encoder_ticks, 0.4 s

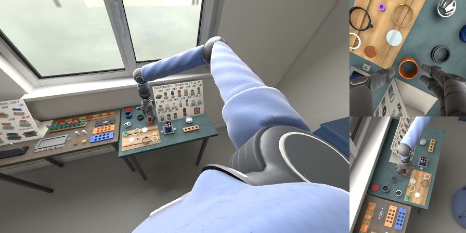R joints 95 40 -112 98 -70 0 142, 777 -258 68, 0 0 -100, 100 9 0, 64, tips 0 -44 176, 15 42 178, -15 42 178. Torso joints 666. Head -35 46. Camera 123 -52 763, 57 -39 -72, -57 -82 0
3124,2505,770,3164,1249,2052,3666,64,0,-44,176,15,42,178,-15,42,178,666,1653,2572

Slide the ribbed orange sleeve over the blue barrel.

3106,2503,768,3152,1261,2042,3657,64,0,-44,176,15,42,178,-15,43,178,666,1654,2572
